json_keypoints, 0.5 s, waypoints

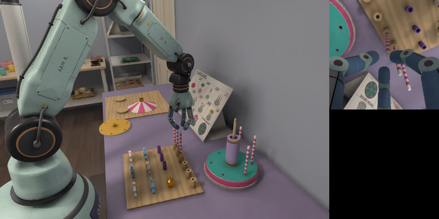R 445 147 196, 0 -1 -100, -46 89 -1, 19, tips 0 -17 146, 15 9 146, -15 9 147. Base. Camera 186 -549 616, 24 87 -42, 96 -29 -5
{"arm": {"points": [444.5, 148.0, 316.3, 453.5, 130.0, 196.4, 435.7, 164.6, 196.2], "thumb": [0.0, -17.1, 146.3], "index": [15.4, 9.0, 146.3], "middle": [-15.0, 8.8, 146.5]}, "base": [0.0, 0.0, 0.000]}

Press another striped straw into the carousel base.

{"arm": {"points": [438.8, 153.8, 310.8, 447.5, 136.3, 190.8, 429.6, 170.9, 190.8], "thumb": [0.0, -17.6, 146.3], "index": [15.7, 9.1, 146.6], "middle": [-15.1, 8.9, 146.5]}, "base": [0.0, 0.1, 0.000]}
